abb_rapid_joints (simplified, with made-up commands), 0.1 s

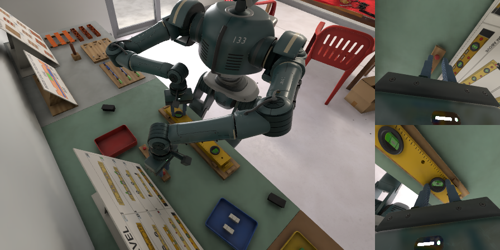R joints 70 31 -85 131 -106 96 53, 286 -70 54, 0 2 -100, 71 -71 -2, 38. L joints 95 14 -111 71 -79 73 -34, 536 57 50, 0 -1 -100, 100 1 0, 23. Torso joints 367. Base. Camera 763 296 707, -53 -35 -77, -59 80 5
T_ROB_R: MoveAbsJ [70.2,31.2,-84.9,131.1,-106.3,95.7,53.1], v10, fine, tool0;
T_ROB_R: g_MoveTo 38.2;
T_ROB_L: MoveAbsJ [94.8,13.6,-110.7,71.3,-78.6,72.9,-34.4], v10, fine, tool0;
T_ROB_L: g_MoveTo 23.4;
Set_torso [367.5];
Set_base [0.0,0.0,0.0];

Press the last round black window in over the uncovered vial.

T_ROB_R: MoveAbsJ [70.1,31.3,-85.0,131.1,-106.4,95.6,52.9], v10, fine, tool0;
T_ROB_R: g_MoveTo 28.4;
T_ROB_L: MoveAbsJ [93.7,13.4,-111.1,70.9,-79.3,71.9,-34.4], v80, fine, tool0;
Set_base [0.0,0.2,0.0];
